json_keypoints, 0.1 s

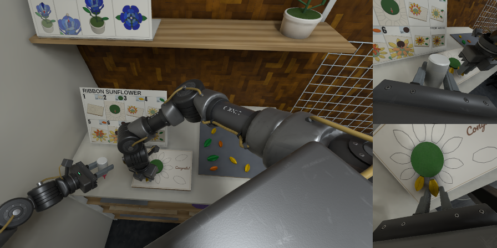R 443 -22 48, 0 0 -100, -77 -63 0, 22. L 539 102 134, 35 -84 -42, -92 -38 0, 36. Base. Head -29 51. Camera 116 -37 776, 54 -31 -78, -49 -87 0
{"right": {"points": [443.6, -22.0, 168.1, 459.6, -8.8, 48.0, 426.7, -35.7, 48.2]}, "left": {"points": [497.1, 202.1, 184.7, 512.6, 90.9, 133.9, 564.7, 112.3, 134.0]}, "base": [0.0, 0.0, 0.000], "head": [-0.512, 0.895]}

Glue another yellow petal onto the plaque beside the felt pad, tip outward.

{"right": {"points": [444.2, -21.0, 154.0, 456.6, -10.7, 33.9, 430.9, -31.8, 34.0]}, "left": {"points": [497.1, 202.4, 184.8, 516.9, 92.9, 134.1, 560.4, 110.9, 134.1]}, "head": [-0.509, 0.895]}
